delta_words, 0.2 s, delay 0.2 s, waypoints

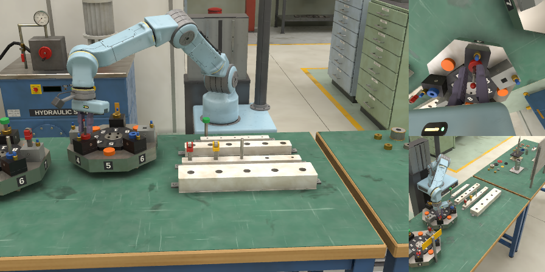R -361 517 1243, -7 98 -18, -93 0 36, 17. Base. Camera 655, 0 40 92, 100 0 0

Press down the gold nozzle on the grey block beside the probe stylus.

R left 3 up 26 away 1 close 1 B500500500
